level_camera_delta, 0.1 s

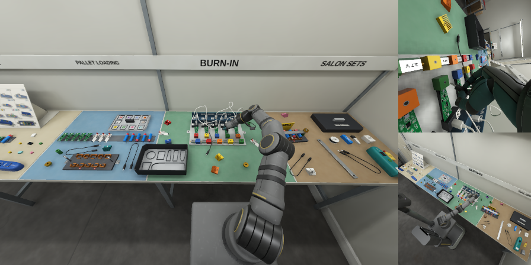R 180 636 603, -16 89 43, -94 -1 -34, 2, tips 15 28 90, 15 47 91, 6 38 53. Base. Head 0 48. Camera 699, 0 74 67, 100 0 0

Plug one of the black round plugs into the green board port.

R500503500500500500498t501506497i501495497m500500500 B500500500
